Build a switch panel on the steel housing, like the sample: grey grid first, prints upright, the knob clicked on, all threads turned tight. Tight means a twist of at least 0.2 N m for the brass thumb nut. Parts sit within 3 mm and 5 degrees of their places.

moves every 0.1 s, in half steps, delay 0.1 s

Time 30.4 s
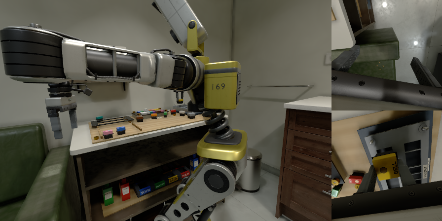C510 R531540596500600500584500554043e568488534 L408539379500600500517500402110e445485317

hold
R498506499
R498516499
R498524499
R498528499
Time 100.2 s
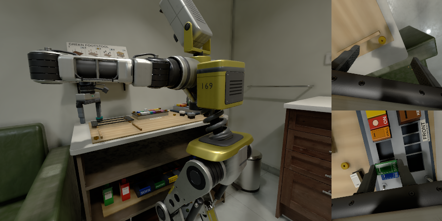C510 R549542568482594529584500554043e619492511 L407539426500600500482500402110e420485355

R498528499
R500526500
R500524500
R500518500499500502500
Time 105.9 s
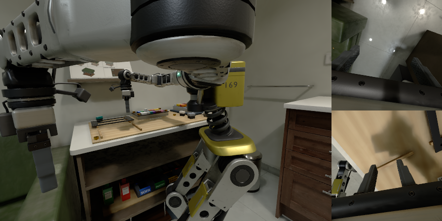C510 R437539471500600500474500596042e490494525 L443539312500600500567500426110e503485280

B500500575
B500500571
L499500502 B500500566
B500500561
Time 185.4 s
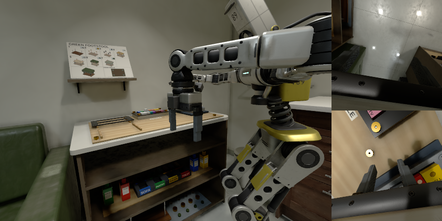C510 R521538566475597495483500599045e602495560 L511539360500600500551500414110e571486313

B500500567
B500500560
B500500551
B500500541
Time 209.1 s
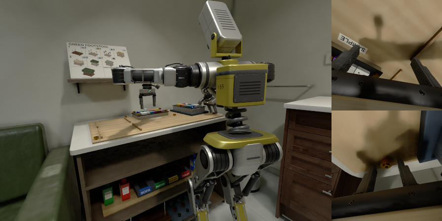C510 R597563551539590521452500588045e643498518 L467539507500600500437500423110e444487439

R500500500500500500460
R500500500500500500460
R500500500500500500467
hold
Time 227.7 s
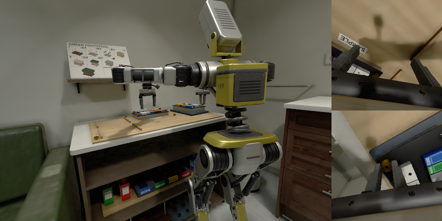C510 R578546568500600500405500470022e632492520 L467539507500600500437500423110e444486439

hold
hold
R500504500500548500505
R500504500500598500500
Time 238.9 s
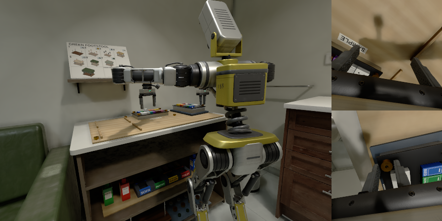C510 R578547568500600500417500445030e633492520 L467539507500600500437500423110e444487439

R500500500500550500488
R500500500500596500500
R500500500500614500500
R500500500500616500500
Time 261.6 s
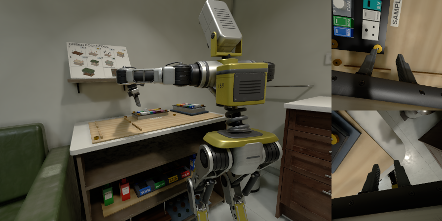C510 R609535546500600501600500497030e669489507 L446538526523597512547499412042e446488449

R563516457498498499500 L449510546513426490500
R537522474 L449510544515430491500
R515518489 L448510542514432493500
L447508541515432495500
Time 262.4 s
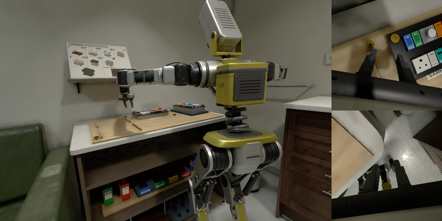C510 R624539536500600500600500498030e683491496 L423542545501587549600500498042e447490450

L457532530514446503500e507504525
L467548521509460504500e511508522
R500500500e503498499 L483550510506478502500e507512520
Re501492498 L494546504
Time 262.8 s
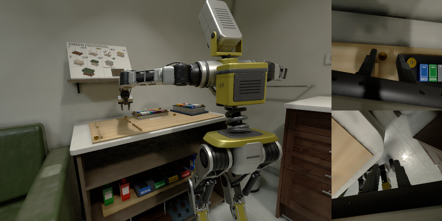C510 R624539536500600500600500498030e683491496 L414549551479582552593500538042e449491455

L498536499
L499524497
L501512498
hold
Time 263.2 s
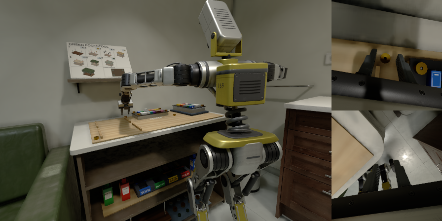C510 R624539536500600500600500498030e683490495 L412557551477582552591500541042e449494457

hold
hold
L500506500
L500514500
L502520501
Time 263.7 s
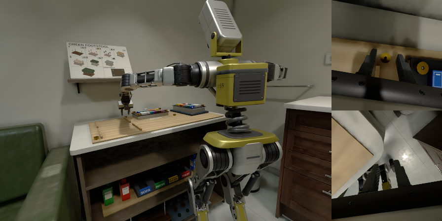C510 R624539536500600500600500498030e683490495 L413558551477582552591500541042e449495457

L502522501
L500518500
L498510499
hold
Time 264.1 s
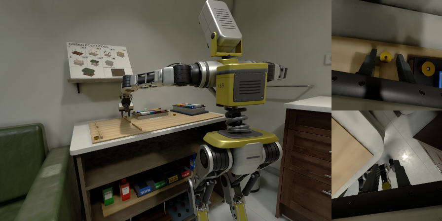C510 R624539536500600500600500498030e683490495 L413562551477582552591500541042e450496458

L500502500
L500502500500500500460
L500502500500500500460
L500500500500500500470
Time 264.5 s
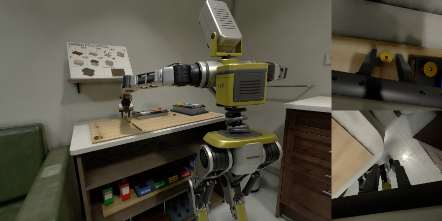C510 R624539536500600500600500498030e683490496 L413563551477582552591500541030e450497458

hold
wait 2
L500490500
L501478498
L504462500
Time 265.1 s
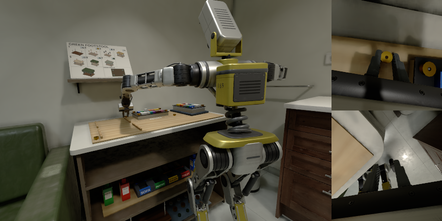C510 R624539536500600500600500498030e683490496 L413562551477582552591500541024e450496458

L511448500
L532434500
L551428497
L564442498500502500500
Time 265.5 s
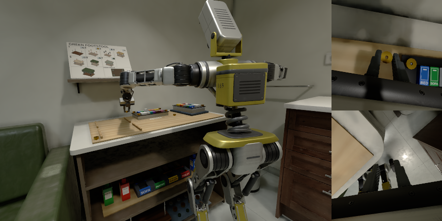C510 R624539536500600500600500498030e683490496 L418550551477582553591500541024e448492454

L566462497
L566478497498502499500
L565484499
L565488499500502500500
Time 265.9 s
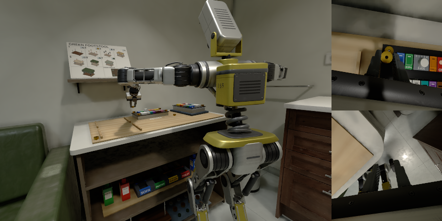C510 R624539536500600500600500498030e683490496 L432542550477582552592500540024e447488450

L565490499
L566492497500502500500
L570492498e503490508
L577494497500502500500e504488510
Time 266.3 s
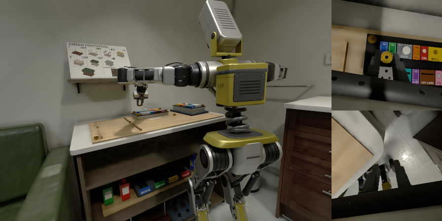C510 R624539536500600500600500498030e683490496 L446540550477582553592500539024e447487450

L586494496e507488516
L599492495498504499500
L614490497
L623490496500502500500
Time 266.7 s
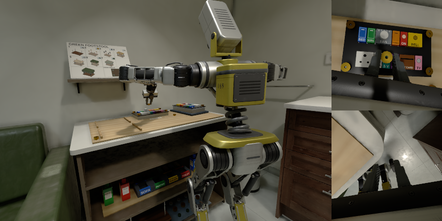C510 R624539536500600500600500498030e683490496 L466538549479582553593500537024e448484454

L623490496500502500500
L623490496501504498500e533484557
L623490494e540484562
L623490494500504500500e550486568
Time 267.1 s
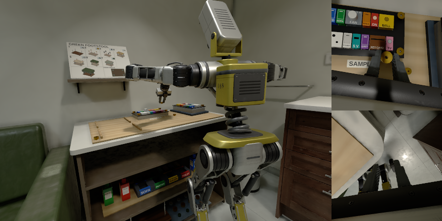C510 R624539536500600500600500498030e683490496 L493536548480582554594500535024e454482465

L623490496e558482569
L623490496500504500500
L623490496
L623490494498504499500
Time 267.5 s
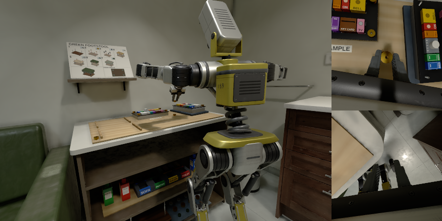C510 R624539536500600500600500498030e683490496 L520533547481582554594500533024e466479480

L622490494
L619498495501502498500e594490551
L610506495501504498500e588498543
L579516498e568510530
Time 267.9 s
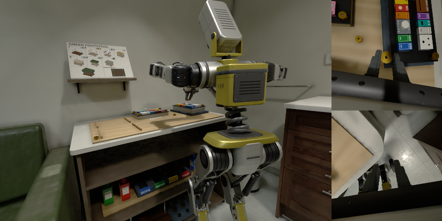C510 R624539536501600500600499498030e683490496 L543532546482582554595500531024e485477493

L546524499e543514517
L520518499
hold
hold
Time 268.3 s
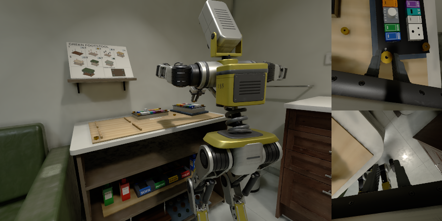C510 R624539536500600500600500498030e683490496 L555536546483582554595500530024e495479497

hold
L498506506
L495512513
L492516520
L489518528
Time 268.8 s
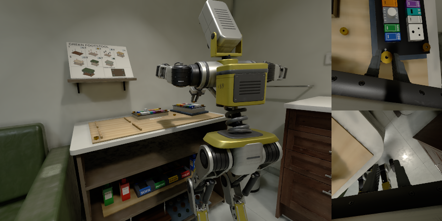C510 R624539536500600500600500498030e683490496 L554537547483582554595500530024e495480497

L492524525502500501500
L492528519
L496526509
L498522504
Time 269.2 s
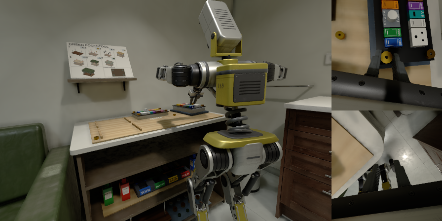C510 R624539536500600500600500498030e683490496 L552542552483582555595500530024e496483498

L501518498
L501514498
L501516498
L501520498
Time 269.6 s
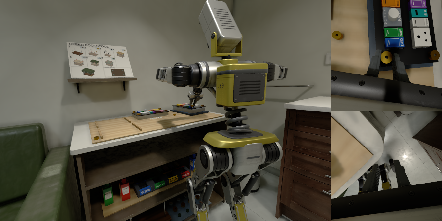C510 R624539536500600500600500498030e683490496 L552545553483581556595500530024e496485498

hold
hold
L501514498
L501508498
L502492496
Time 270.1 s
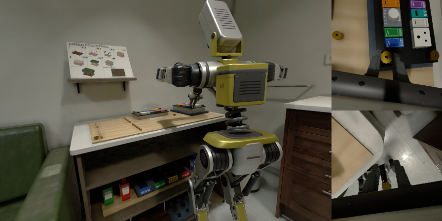C510 R624539536500600500600500498030e683490496 L552545553482581556595499530024e496485498

L503476493
L505460483
L510458470
L510468471
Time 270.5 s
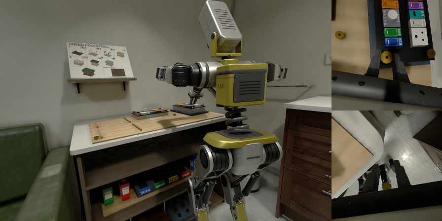C510 R624539536500600500600500498030e683490496 L553542551483582555595500530024e495482497

L507482479
L503492488
L502498496
hold
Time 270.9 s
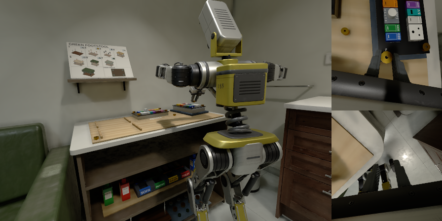C510 R624539536500600500600500498030e683490496 L554536546483582555595500530024e495480497

hold
L500506506
L497512512
L493516521
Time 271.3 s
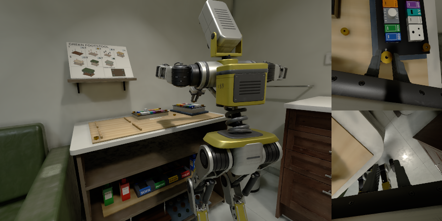C510 R624539536500600500600500498030e683490496 L554537547483582555595500530024e495480497

L491518527
L492524525
L495528517
L496526509e506504502
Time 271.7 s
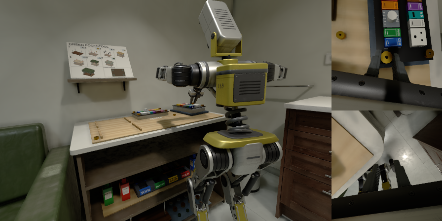C510 R624539536500600500600500498030e683490496 L553542552483582555595500530024e495483498

L499522502e506504502
L500518500
L500516500
L500512500
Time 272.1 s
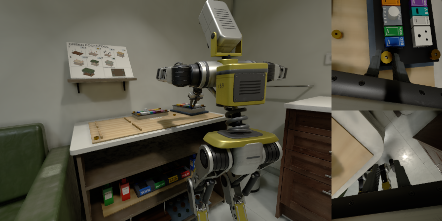C510 R624539536500600500600500498030e683490496 L552546552483582555595500530024e496484498

L500508500
L500504500499500502500
hold
hold
L500502500500500500510
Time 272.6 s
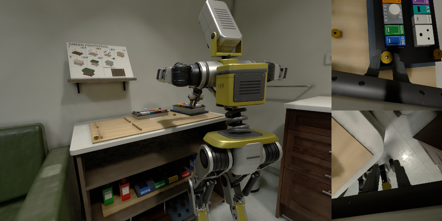C510 R624539536500600500600500498030e683490496 L552547552483582555595500530023e496485498

L500502500500500500508
hold
hold
L500500500494500500500
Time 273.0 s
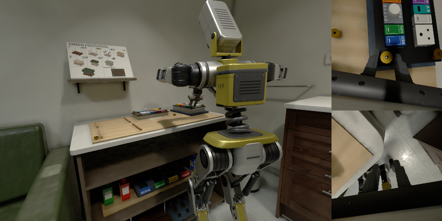C510 R624539536500600500600500498030e683490495 L552548552483582555595500530031e496486498

L500500500486500497500
L500500500473500491500
L499500497456500486500
L502498496447500482500
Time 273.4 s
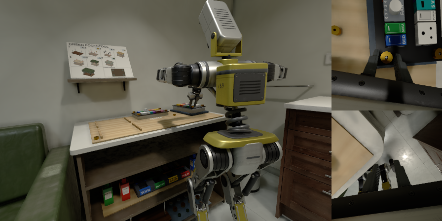C510 R624539536500600500600500498030e683490496 L552548552486590542595501530031e496486498

L504496495445500482500
L502494496452500485500
L502496496466500488500
L501498498481500494500
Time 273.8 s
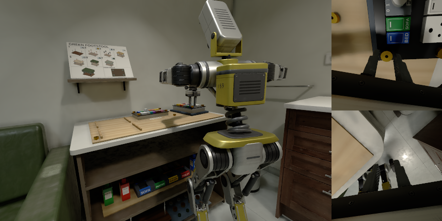C510 R624539536500600500600500498030e683490496 L553547552498600506595500530031e500488499

L500498500492500499500
L500500500498500499500
hold
hold
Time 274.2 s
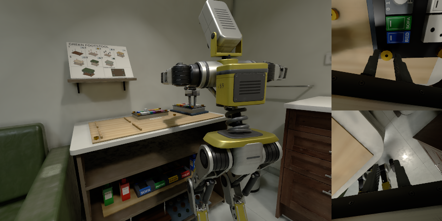C510 R624539536500600500600500498030e683490496 L553547551500600499595500530031e503489500

L500502500500548500487
L500504500500598500500
L500502500500616500500
L500502500500618500500
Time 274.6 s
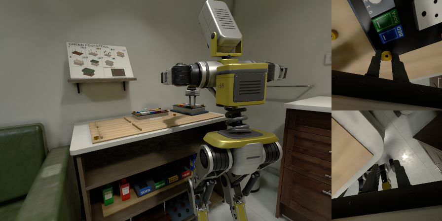C510 R624539536500600500600500498030e683490496 L553547551500600500599500485023e502490500

L500502500500618500500
L500502500500618500495
L500502500500618500500
L500502500500618500500
